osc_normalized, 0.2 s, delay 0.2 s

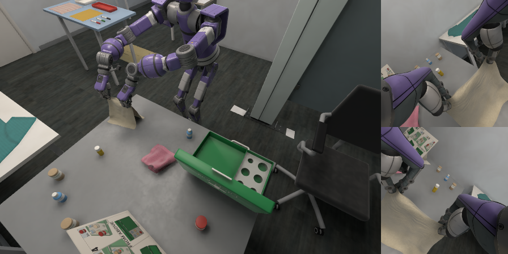R 678 -108 908, 1 0 -100, 93 36 1, 0, tips 15 35 125, 24 49 125, 8 50 126, -10 43 56. L 642 38 908, 0 0 -100, -100 -3 0, 0, tips 15 -31 124, 23 -45 124, 4 -45 125, -10 -43 56. Base. Camera 956 794 1648, -47 -39 -79, -65 76 1

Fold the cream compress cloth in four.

[0.007, 0.003, 0.048, 0.000, 0.000, 0.000, 1.00, 0.000, 0.000, 0.000, 0.000, 0.000, 0.000, 0.000, 0.000, 0.000, 0.000, 0.000, 0.000, 0.010, 0.000, 0.050, 0.000, 0.000, 0.000, 1.00, 0.000, 0.000, 0.000, 0.000, 0.000, 0.000, 0.000, 0.000, 0.000, 0.000, 0.000, 0.000, 0.000, 0.000, 0.000]
